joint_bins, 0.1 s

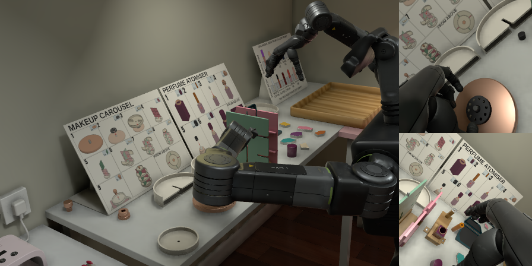R joints 139 55 -82 103 -88 98 -131, 486 -254 1104, 0 0 -100, 100 0 0, 96, tips 15 -12 123, 21 106 124, 4 106 125, -13 107 122, -28 104 102. L joints 112 37 -99 109 61 -70 72, 559 92 835, 0 0 -100, -99 14 0, 36, tips 15 -12 113, 15 -82 113, 6 -44 66, -10 -41 58, -22 -40 53. Torso joints 150. Base. Camera -147 1146 1524, 54 -76 -37, -83 -56 -6

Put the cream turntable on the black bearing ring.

128 128 128 128 128 128 128 255 128 128 128 128 128 128 128 128 128 128 128 128 128 128 128 128 128 128 128 129 128 127 104 128 128 128 128 128 128 128 128 129 128 128 128 129 129 130 128 128 128 128
